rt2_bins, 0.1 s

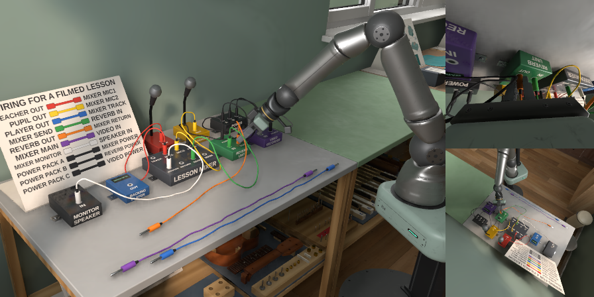R 497 -374 56, 58 -32 -75, 48 88 0, 13. Base. Camera 994 938 687, -28 -86 -43, -95 30 3

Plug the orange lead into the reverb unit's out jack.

0 128 128 128 128 129 128 255 128 128 128
